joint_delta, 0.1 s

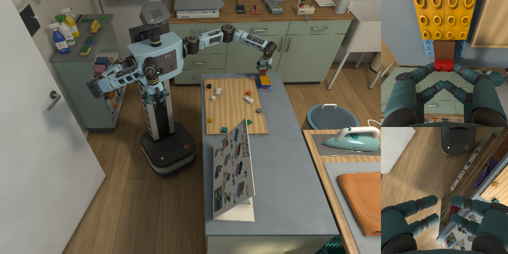R joints 109 47 -78 105 111 -111 -27, 414 -179 1145, 0 0 -100, 0 100 0, 19, tips 19 -18 109, 19 17 109, -19 17 109, -19 -17 109. L joints 82 95 -89 69 -104 94 -146, 271 711 933, -29 19 -94, -51 -86 -2, 25, tips 18 20 130, 19 -21 131, -19 -6 127, -19 4 126. Torso joints 684. Base. Camera 1356 -494 2037, -59 32 -75, 50 86 -3

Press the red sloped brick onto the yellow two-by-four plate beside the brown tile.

R501500501500501499501501t500500500i500500500m500500500r500500500 L499499501500499503498485t500478491i500535483m500517490r500483490 B500500500
